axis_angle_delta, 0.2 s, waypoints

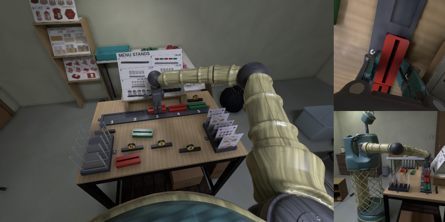R 824 -195 25, 1 0 -100, 99 -16 1, 49. Base. Head -19 44. Camera 128 -28 679, 68 -23 -69, -32 -95 0

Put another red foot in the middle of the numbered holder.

position: 0.0 0.3 -0.2; rotation: -0.51 -0.85 0.12 4.9; gripper: 3.6
base: 0.0 0.0 0.0
